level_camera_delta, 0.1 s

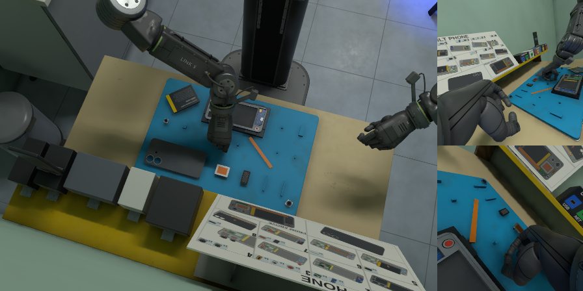R -14 1052 372, 0 100 0, -11 0 -99, 0, tips 15 30 91, 16 46 92, 5 36 59, -8 34 53, -18 33 47. L 321 924 344, -48 86 15, 66 25 70, 5, tips 14 -27 91, 15 -52 91, 5 -37 62, -9 -34 55, -18 -33 50. Base. Camera 1068, -3 95 33, 100 3 0

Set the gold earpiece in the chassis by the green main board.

R499480502500497500500t500503499i500497499m500500499r500501499l500501499 L500500500500500500499t500500499i500500500m500500500r500500500l500500500 B500500500
